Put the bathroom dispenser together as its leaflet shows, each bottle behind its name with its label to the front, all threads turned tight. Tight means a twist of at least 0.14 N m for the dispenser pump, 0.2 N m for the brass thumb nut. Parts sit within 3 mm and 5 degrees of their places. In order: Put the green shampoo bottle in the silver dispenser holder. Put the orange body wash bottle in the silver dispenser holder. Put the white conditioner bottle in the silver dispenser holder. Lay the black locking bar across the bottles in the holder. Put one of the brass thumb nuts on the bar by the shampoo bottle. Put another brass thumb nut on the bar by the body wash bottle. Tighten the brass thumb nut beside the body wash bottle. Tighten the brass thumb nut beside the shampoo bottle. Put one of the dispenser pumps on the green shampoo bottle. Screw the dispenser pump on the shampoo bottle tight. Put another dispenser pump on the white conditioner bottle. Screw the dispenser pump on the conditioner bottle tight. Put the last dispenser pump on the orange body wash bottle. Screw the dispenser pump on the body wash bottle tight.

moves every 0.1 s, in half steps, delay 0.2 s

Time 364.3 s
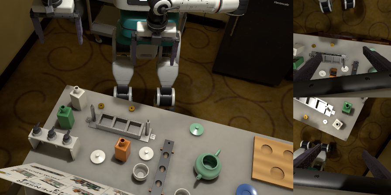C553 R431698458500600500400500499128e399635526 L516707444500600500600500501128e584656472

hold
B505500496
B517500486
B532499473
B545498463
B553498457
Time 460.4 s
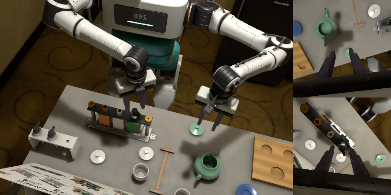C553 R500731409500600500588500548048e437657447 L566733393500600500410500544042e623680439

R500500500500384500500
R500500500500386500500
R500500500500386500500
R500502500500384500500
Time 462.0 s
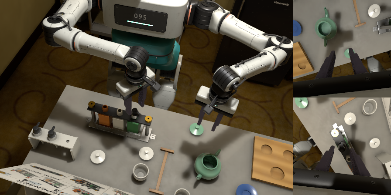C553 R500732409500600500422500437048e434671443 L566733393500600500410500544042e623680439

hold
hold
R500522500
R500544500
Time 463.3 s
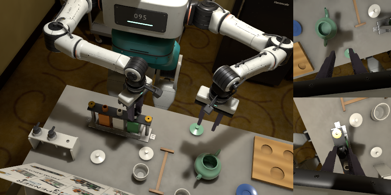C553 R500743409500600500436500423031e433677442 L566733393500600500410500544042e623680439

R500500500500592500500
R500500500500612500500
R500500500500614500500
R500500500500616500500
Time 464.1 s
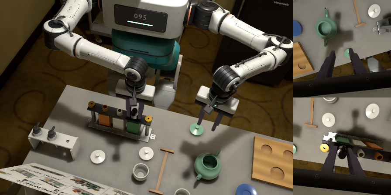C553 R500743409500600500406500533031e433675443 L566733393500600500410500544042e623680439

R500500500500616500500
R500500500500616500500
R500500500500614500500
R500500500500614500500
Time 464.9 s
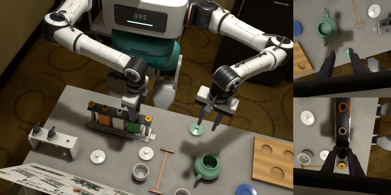C553 R500743409500600500548500588031e434669444 L566733393500600500410500544042e623680439

R502500499500616500500e507478505
R502500499500616500500
R500500500498616501500
R500500500498616501500
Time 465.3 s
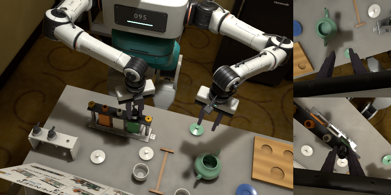C553 R500743409500600500598500519031e435665445 L566733393500600500410500544042e623680439

R500500500500616500500
R500500500500614500500
R500500500500614500500e514472508
R500500500500616500500
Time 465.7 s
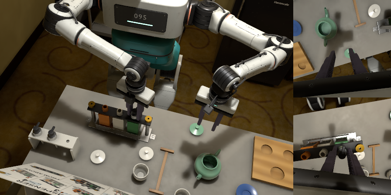C553 R500744409500600500584500446031e437661446 L566733393500600500410500544042e623680439

R500500500500612500500
R500500500500590500500
R500500500500562500517
R500500500500532500500
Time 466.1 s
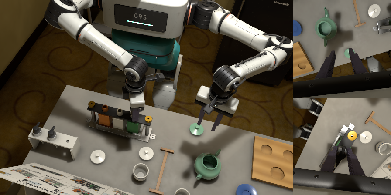C553 R500744409500600500504500400031e440655448 L566733393500600500410500544042e623680439

hold
hold
R500494500
R500464500
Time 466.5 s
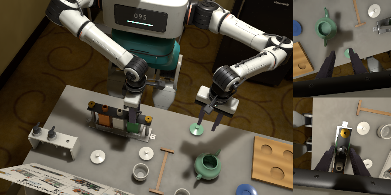C553 R500744409500600500475500403048e441653448 L566733393500600500410500544042e623680439

R500438500
R500452500
R500484500
hold
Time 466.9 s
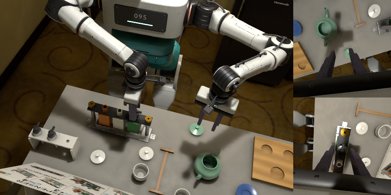C553 R500737409500600500475500403048e440650450 L566733393500600500410500544042e623680439

hold
R500492500500454500500
R500484500500406500500
R500488500500388500500
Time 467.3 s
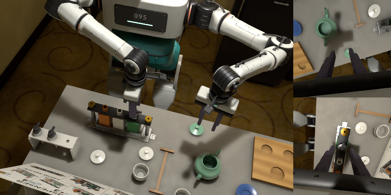C553 R500735409500600500475500403048e440650450 L566733393500600500410500544042e623680439

R500496500500386500500
R500500500500386500500
R500500500500386500500
R500500500500386500500
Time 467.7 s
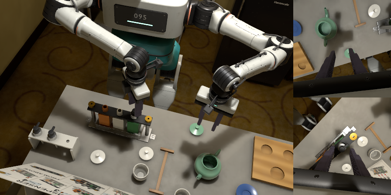C553 R500732409500600500550500413048e438654448 L566733393500600500410500544042e623680439

R500500500500388500500
R500502500500388500500
R500500500500386500500
R502500499500386500500
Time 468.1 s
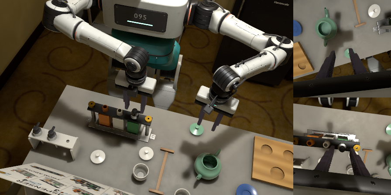C553 R500732409500600500595500470048e436659446 L566733393500600500410500544042e623680439

R500500500500388500500e496512498
R500500500500388500500
R500500500500386500500
R500500500500386500500
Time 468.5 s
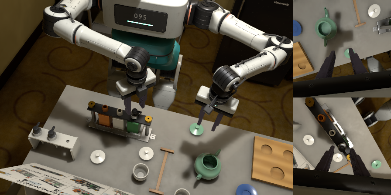C553 R501732409500600500579500561048e435663445 L566733393500600500410500544042e623680439

R500500500502386499500
R500500500502386499500
R500500500500388500500
R500502500500388500500
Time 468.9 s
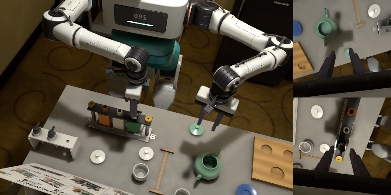C553 R500732409500600500506500600048e434667444 L566733393500600500410500544042e623680439

R500500500500386500500
R500500500500386500500
R500500500500386500500e497506499
R500500500500386500500
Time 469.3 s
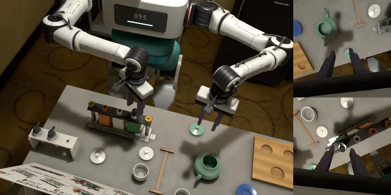C553 R500732409500600500429500570048e434670443 L566733393500600500410500544042e623680439

R500500500500388500500
R500502500500388500500
R500500500500390500500
R500500500500412500500
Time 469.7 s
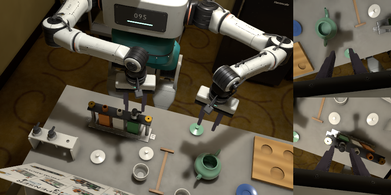C553 R500732409500600500400500503048e434672443 L566733393500600500410500544042e623680439

R500504500500440500500
R500522500498468501500
R500542500
R500552500
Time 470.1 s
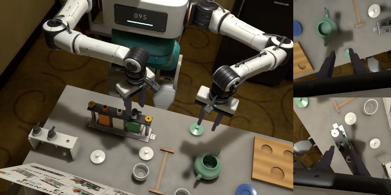C553 R500732409500600500423501436048e434674443 L566733393500600500410500544042e623680439

R500548500500500500460
R500528500500500500460
R500510500500500500460
hold
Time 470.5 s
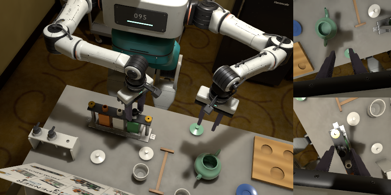C553 R500742409500600500429500430048e433679442 L566733393500600500410500544042e623680439

R500500500
R500498500500502500469
R500498500500508500500
R500498500500546500500
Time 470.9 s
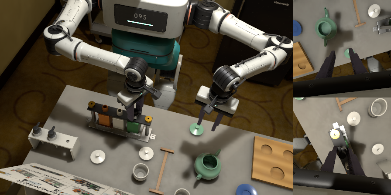C553 R500744409500600500429500430031e433680442 L566733393500600500410500544042e623680439

R500500500500590500500
R500500500500610500500
R500500500500612500500
R500500500500612500500e501486502
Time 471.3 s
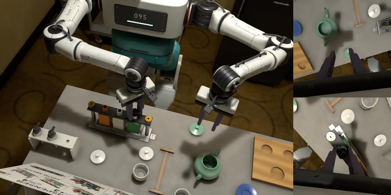C553 R500744409500600500409500458031e433680442 L566733393500600500410500544042e623680439

R500500500500612500500
R500500500500612500500
R500500500500612500500 L500500500
R500500500500612500500
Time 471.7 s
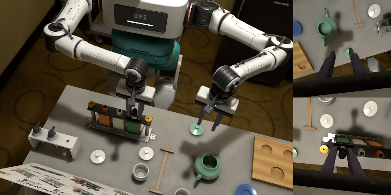C553 R500744409500600500408500540031e434677442 L566733393500600500410500544042e623680439

R500500500500612500500
R500500500500612500500
R500500500500614500500
R500500500498614501500
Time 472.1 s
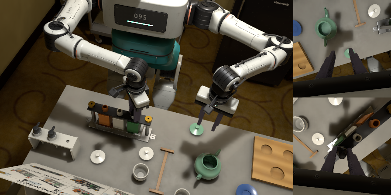C553 R500744409500600500469499595031e434676442 L566733393500600500410500544042e623680439

R500500500498612501500
R500500500500612500500
R500500500500612500500
R500500500498612501500e502482503
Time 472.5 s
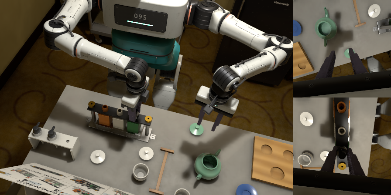C553 R500744409500600500541500591031e434674443 L566733393500600500410500544042e623680439

R500500500498612501500
R500500500500612500500
R499500498500614500500
R500500500500614500500
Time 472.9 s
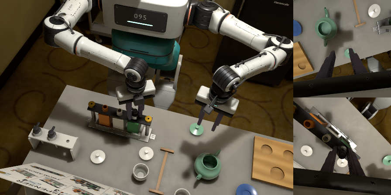C553 R500744409500600500595500530031e434671443 L566733393500600500410500544042e623680439

R500500500500608500500
R500500500500586500500
R500500500500560500500
R500500500501534502500
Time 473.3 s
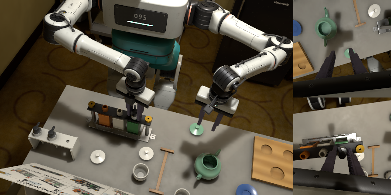C553 R500744409500600500581500441031e434669444 L566733393500600500410500544042e623680439

hold
R499500498500504500500
hold
R499500498500502500515
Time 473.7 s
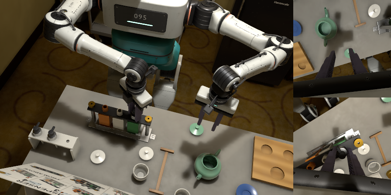C553 R500744409500600500561500421031e435668444 L566733393500600500410500544042e623680439

hold
hold
hold
hold
hold
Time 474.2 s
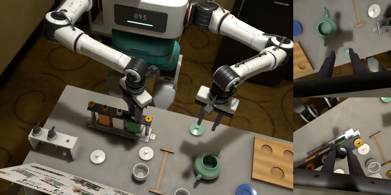C553 R500744409500600500561500421031e435668444 L566733393500600500410500544042e623680439

hold
hold
R501458502
R495422499500496500500
R461430488500480500500
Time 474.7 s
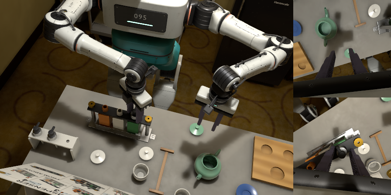C553 R500744409500600500561500420046e435668444 L566733393500600500410500544042e623680439

R421460479500462500500
R396482472500452500500
R388494470500452500500
R387500468500454500500
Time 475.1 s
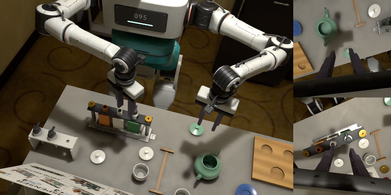C553 R489730405500600500575500434046e429663447 L566733393500600500410500544042e623680439

R385502469501454502500
R385500469501454502500
R385500469500456500500e452508525
R386500466500456500500
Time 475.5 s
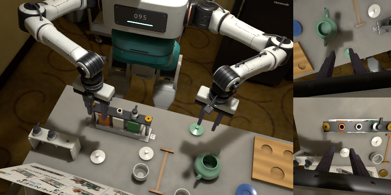C553 R464730399500600500593500463046e413666452 L566733393500600500410500544042e623680439

R387500468498454501500
R387504468498452501500
R392508470499454503500
R424526479501460502500
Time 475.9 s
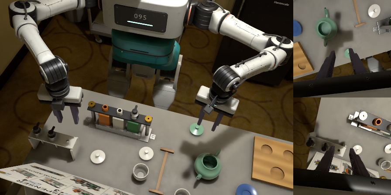C553 R439730392501600500600499497046e404669457 L566733393500600500410500544042e623680439

R457542490500466500500
R483532494498480501500
R496512498
hold
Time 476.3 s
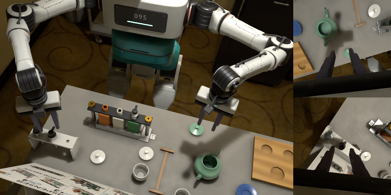C553 R424737388501600501597499524046e400673459 L566733393500600500410500544042e623680439

hold
R500520500
R500540500
R501552502
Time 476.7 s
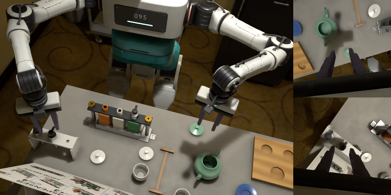C553 R425737388500600500597500525046e400674459 L566733393500600500410500544042e623680439

R503550501
R502546499500502500500
R502538499
R500522500
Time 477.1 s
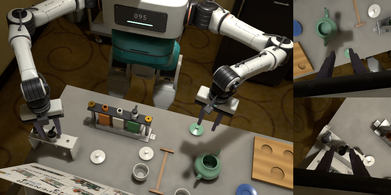C553 R425748388500600500597500525046e399678459 L566733393500600500410500544042e623680439

hold
R500500500
hold
R500500500500500500460
R500500500500500500460
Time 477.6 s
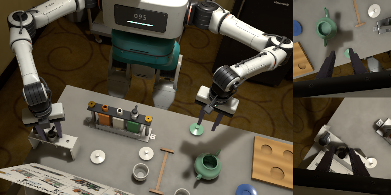C553 R425752388500600500597500524046e399681459 L566733393500600500410500544042e623680439

R500500500500500500460
hold
R500500500500500500467
hold
R500494500500496500500
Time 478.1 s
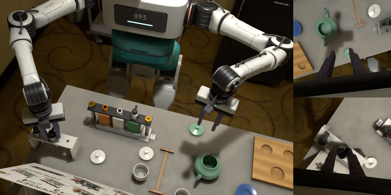C553 R425752388500600500597500524031e399681459 L566733393500600500410500544042e623680439

R500464500500468500500
R500430500500438500500
R500404500500416500500
R500394500500404500500
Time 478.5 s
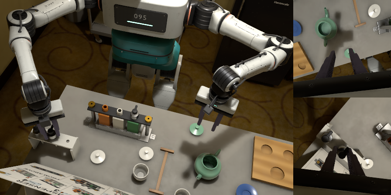C553 R425747388500600500592500540031e399680459 L566733393500600500410500544042e623680439

R505394501500400500500
R515402505501400502500e521452497
R537426516501398502500
R561454525503398501500
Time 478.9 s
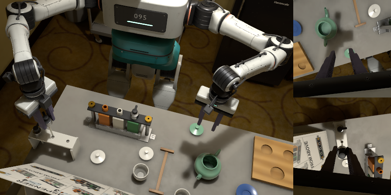C553 R426725388501600499543500590031e401671459 L566733393500600500410500544042e623680439

R582480534503398501500
R596494539500400500500
R604502544500400500500
R606504543502400499500
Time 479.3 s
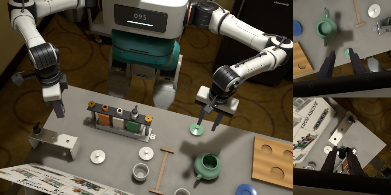C553 R440716394499600500468500595031e404665458 L566733393500600500410500544042e623680439

R606504543503400498500
R606502543502400499500e538496478
R603502542502400499500
R600502542502402499500
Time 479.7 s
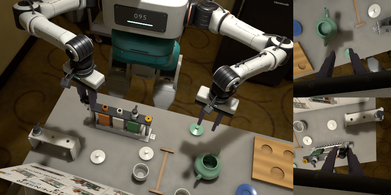C553 R463716403500600500412500547031e409666455 L566733393500600500410500544042e623680439

R584502534502416499500
R564502528499436498500
R536500514499466498500
R512500505
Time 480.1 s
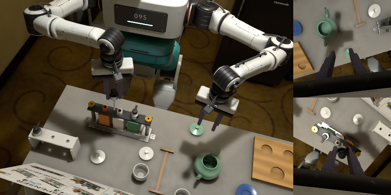C553 R483717411499600500402499481031e419666449 L566733393500600500410500544042e623680439

hold
hold
R500520500500500500500
R500544500
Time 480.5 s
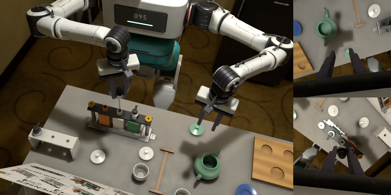C553 R486717413500600500404500472031e422666448 L566733393500600500410500544042e623680439

R499570498
R499582498
R500582500
R500572500
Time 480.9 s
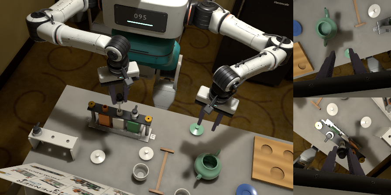C553 R486726413500600500404500472031e421671447 L566733393500600500410500544042e623680439

R500550500
R500530500
R500514500
hold
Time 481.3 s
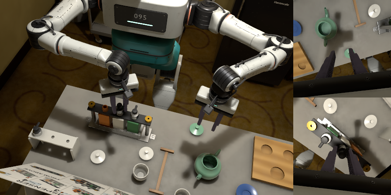C553 R486742413500600500404500472031e419679447 L566733393500600500410500544042e623680439

hold
R500504500500546500500e498494501
R500504500500592500500
R500504500500610500500
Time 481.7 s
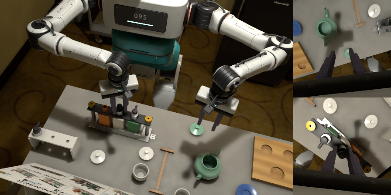C553 R486742413500600500404500472031e419679447 L566733393500600500410500544042e623680439

R500504500500612500500
R500504500500612500500
R500502500500614500500e501488502
R500502500500614500500
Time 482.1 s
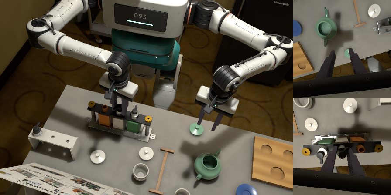C553 R486742413500600500416500554031e419678447 L566733393500600500410500544042e623680439

R500502500500612500500
R500502500500612500500
R500502500500612500500
R500502500500612500500e499488503
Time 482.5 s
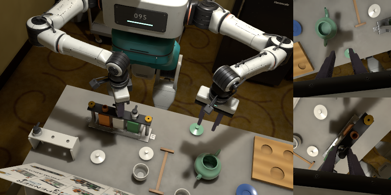C553 R486742413500600500484500599031e419676447 L566733393500600500410500544042e623680439

R500502500500612500500
R500502500500612500500
R500502500500612500500
R500502500500612500500
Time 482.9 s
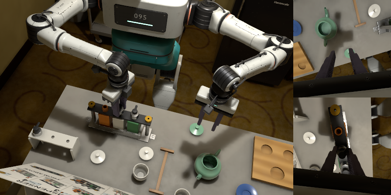C553 R486743413500600500563500578031e419673447 L566733393500600500410500544042e623680439

R500502500500612500500e502482503
R500502500500612500500
R500502500500612500500
R500502500500610500500
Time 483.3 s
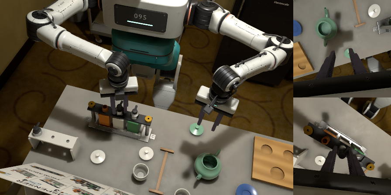C553 R486743413500600500600500504031e420671448 L566733393500600500410500544042e623680439

R500502500500610500500
R500502500500612500500
R500502500500612500500
R500502500500612500500
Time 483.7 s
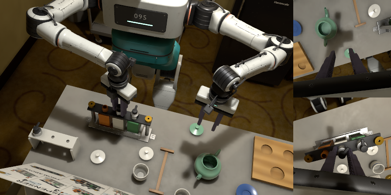C553 R486743413500600500570500429031e420668448 L566733393500600500410500544042e623680439

R500502500500608500500e509476504
R500500500500586500500
R500500500500560500517
R500500500500530500500
